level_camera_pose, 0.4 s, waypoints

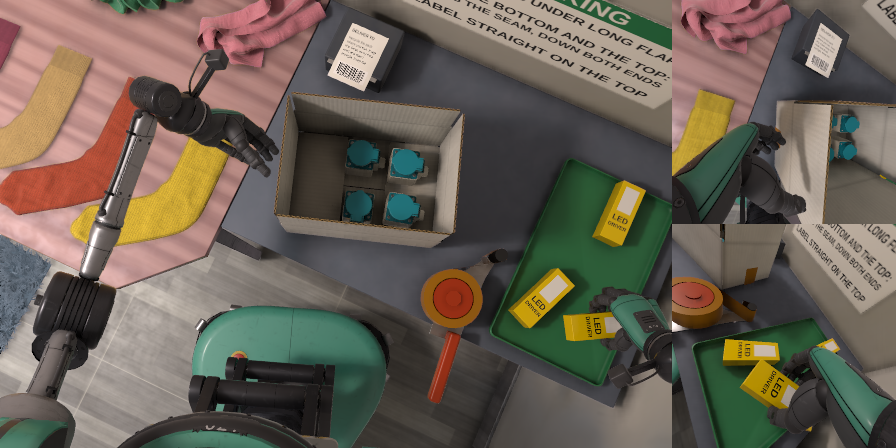R 459 1103 -45, -8 98 -17, -17 16 97, 41, tips 16 17 124, 21 74 125, 4 73 125, -13 71 122, -28 90 109. L -125 1024 233, 68 38 -63, -1 -85 -53, 80, tips 15 1 125, 21 -94 125, 4 -94 125, -13 -95 122, -27 -96 107. Base. Camera 1199, -1 99 12, 100 1 0
R615776239492598483483516597041t500500500i500500500m500500500r500500500l500500500 L469756308568538437499415447080t500500500i500500500m500500500r500500500l500500500 B500500500

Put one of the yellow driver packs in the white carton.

R588754252498598480454516587027t500509499i500496499m500498499r500498500 Lm500499500
